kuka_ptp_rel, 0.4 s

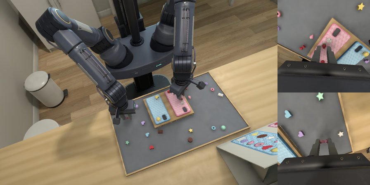R joints 6 33 9 109 -36 45 48, 439 -207 46, 0 0 -100, -32 -95 0, 23. L joints -34 41 -18 101 -10 47 56, 447 69 74, 0 0 -100, 49 -87 0, 18. Torso joints 497. Base. Camera 880 -155 846, -57 5 -82, 31 94 -16

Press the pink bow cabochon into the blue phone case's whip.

R: PTP_REL {A1 -4.61, A2 2.10, A3 7.00, A4 -4.89, A5 -0.51, A6 7.70, A7 -9.18}
R: GRIP(20.8)
L: PTP_REL {A1 3.39, A2 -5.16, A3 3.53, A4 6.29, A5 -5.23, A6 -1.46, A7 -15.51}
L: GRIP(23.0)
